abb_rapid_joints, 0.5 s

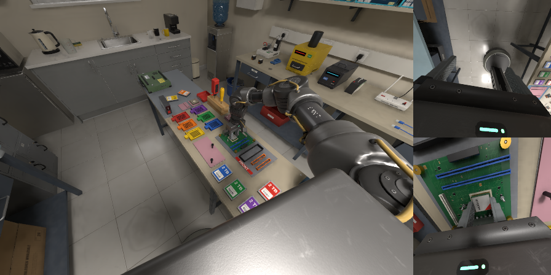R joints 82 35 -116 62 -61 9 109, 581 -409 42, -4 0 -100, -18 98 0, 35. L joints -30 139 34 103 -72 38 136, 477 415 438, 0 0 -100, 0 -100 0, 110. Torso joints 876. Base. Camera 121 -30 707, 59 -25 -77, -39 -92 0
T_ROB_R: MoveAbsJ [81.6,35.4,-116.0,61.8,-61.2,8.6,109.4], vmax, fine, tool0;
T_ROB_R: g_MoveTo 35.1;
T_ROB_L: MoveAbsJ [-30.3,138.7,34.4,103.1,-72.4,37.7,136.3], vmax, fine, tool0;
T_ROB_L: g_MoveTo 110.0;
Set_torso [875.8];
Set_base [0.0,0.0,0.0];

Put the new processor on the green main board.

T_ROB_R: MoveAbsJ [80.5,34.9,-116.0,60.5,-60.4,8.6,108.9], vmax, fine, tool0;
T_ROB_R: g_MoveTo 31.2;
T_ROB_L: MoveAbsJ [-30.4,138.8,34.4,102.9,-72.4,37.8,136.3], vmax, fine, tool0;
